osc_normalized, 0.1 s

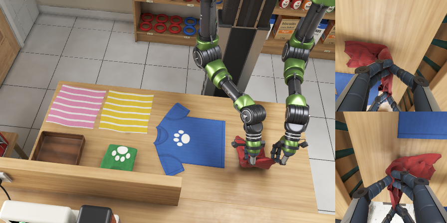R 526 30 156, 7 14 -99, -99 -6 -8, 0, tips 0 -6 143, 12 9 146, -12 9 145. L 517 146 157, 10 -12 -99, 99 9 9, 0, tips 0 5 143, 12 -6 145, -12 -9 146. Base. Camera 1114 -333 1356, -56 0 -83, -6 100 4

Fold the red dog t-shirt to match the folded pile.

[0.042, 0.006, -0.034, 0.002, -0.050, -0.004, 1.00, 0.000, 0.000, 0.000, 0.000, 0.000, 0.000, 0.000, 0.000, 0.000, 0.035, 0.004, -0.033, 0.005, -0.044, -0.005, 1.00, 0.000, 0.000, 0.000, 0.000, 0.000, 0.000, 0.000, 0.000, 0.000, 0.000, 0.000, 0.000]
